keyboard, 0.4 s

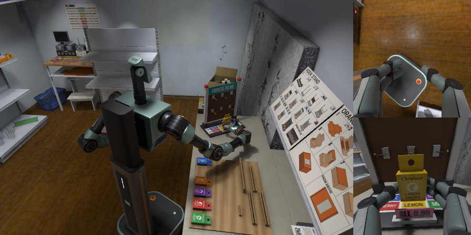R 356 987 1436, -36 7 93, 93 -1 36, 50, tips 0 -33 145, 12 34 146, -12 34 146. L -447 1207 1279, -32 93 -18, 10 22 97, 39, tips 0 29 146, 12 -28 146, -12 -28 147. Base. Camera 1878, -2 55 84, 100 3 0

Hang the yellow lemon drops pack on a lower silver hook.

R> a3 r6 w8 x15
